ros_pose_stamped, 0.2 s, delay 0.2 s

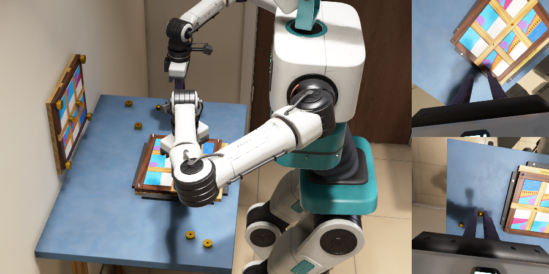R 414 -225 73, 0 0 -100, 0 100 0, 16. L 350 139 72, 0 -1 -100, -63 -78 1, 42. Base. Camera 174 1424 1207, 8 -79 -60, -99 -11 1
right_pose: {position: {x: 0.4139, y: -0.2254, z: 0.0730}, orientation: {x: -0.002, y: -1.000, z: 0.002, w: 0.000}}
right_gripper: {position: 0.0165}
left_pose: {position: {x: 0.3498, y: 0.1391, z: 0.0723}, orientation: {x: 0.943, y: -0.333, z: 0.001, w: 0.003}}
left_gripper: {position: 0.0419}
base: {forward: 0.0000, left: 0.0000, turn_left: 0.000}

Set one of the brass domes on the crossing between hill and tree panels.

right_pose: {position: {x: 0.3989, y: -0.1356, z: 0.0710}, orientation: {x: -0.002, y: -1.000, z: 0.000, w: 0.000}}
right_gripper: {position: 0.0078}
left_pose: {position: {x: 0.3245, y: 0.2424, z: 0.0619}, orientation: {x: 1.000, y: 0.001, z: -0.003, w: 0.001}}
